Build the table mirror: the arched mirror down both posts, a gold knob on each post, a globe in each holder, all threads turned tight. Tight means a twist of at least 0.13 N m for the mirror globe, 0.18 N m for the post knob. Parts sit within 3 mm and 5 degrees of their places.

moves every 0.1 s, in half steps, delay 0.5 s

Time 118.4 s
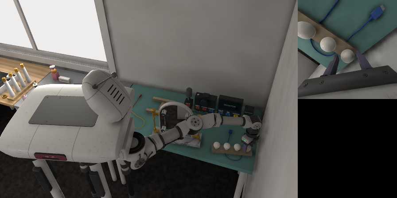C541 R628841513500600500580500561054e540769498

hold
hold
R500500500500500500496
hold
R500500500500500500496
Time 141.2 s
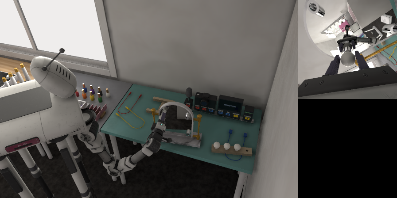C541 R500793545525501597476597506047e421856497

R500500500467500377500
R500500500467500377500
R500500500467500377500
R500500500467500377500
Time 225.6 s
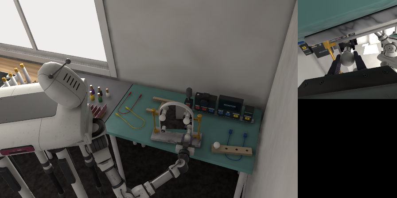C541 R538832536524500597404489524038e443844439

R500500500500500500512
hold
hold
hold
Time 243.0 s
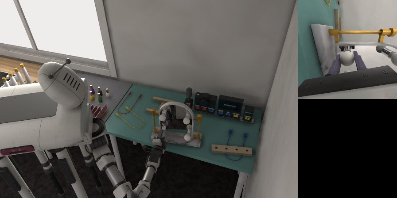C541 R499833544525502597489401505038e457799407

R499496502535502621500
R499496502535502621500
R499496502535502621500
R500496500533502623500
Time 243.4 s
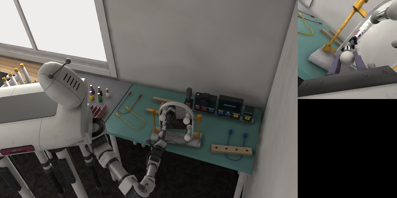C541 R499833544525503597574435483038e468785411

R502496501533502623500
R502496501533502623500
R502496501533502623500
R502498501532502624500
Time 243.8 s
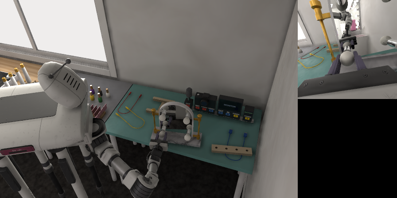C541 R498833544525503597597505475038e472780414

R503498500530502623500
R503498500532502622500e502496501
R503500500532502622500e490512490
R503500500532502624500
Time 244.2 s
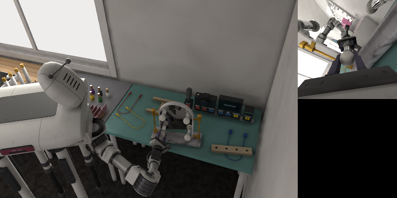C541 R498833545525502597558580483038e476775417

R503500500526502599510
R503500500514502554509
hold
hold
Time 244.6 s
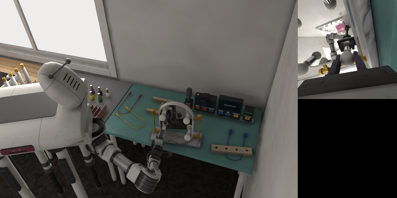C541 R498832545525502597478598504038e478773419

R500502500493500474500
R500502500482498430500
R500502500472498394500
R500500500468498378500
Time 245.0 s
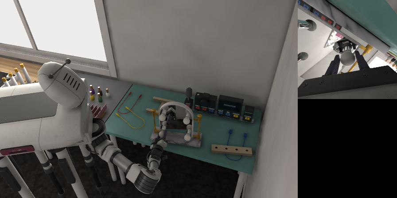C541 R499832545525502597430570517048e478773419

R500500500467500377500
R500500500467500377500
R498500499467500377500
R500498500468498376500
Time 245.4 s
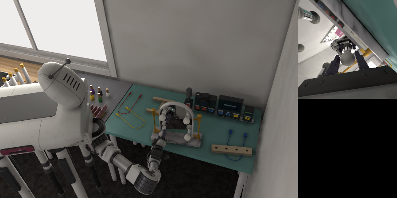C541 R499832545525502597454588510047e477774418

R500498500467498377500
R500500500467498377500
R500500500467500377500e465544480
R501500498468498376500e459552481
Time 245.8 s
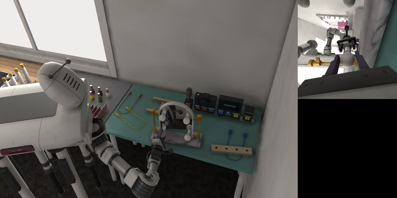C541 R499832545525503597545588486047e473779415

R500500500467498377500
R501500498467498377500
R500500500468500378500
R500500500470498377500
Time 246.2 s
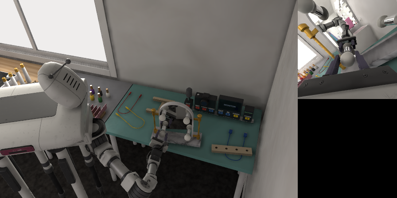C541 R499832545525503597595521475047e468785411

R500500500467498377500
R500498500467498377500
R500498500468500378500
R498500499468500378500e477526500
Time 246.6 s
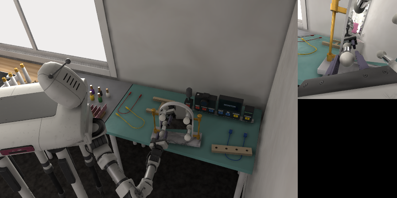C541 R499832545525503597582447480047e461794408

R500500500467500377500e490510500
R500500500467498377500e500500500
R500500500467498377500e500500500
R500500500468498378500
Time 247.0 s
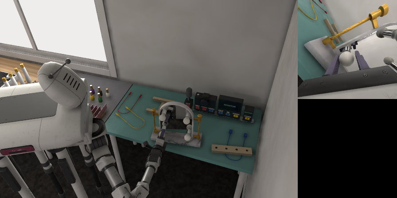C541 R499832545525502597504400501047e452805407

R500500500474500403496
R500500500485500448500
hold
R500500500500500500496
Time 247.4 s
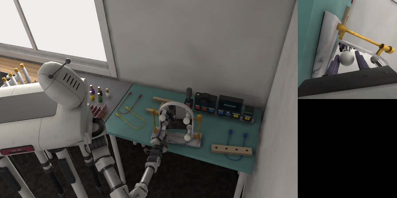C541 R499832545525502597428434520047e451806407

hold
R500500500500500500496
hold
R500500500500500500496
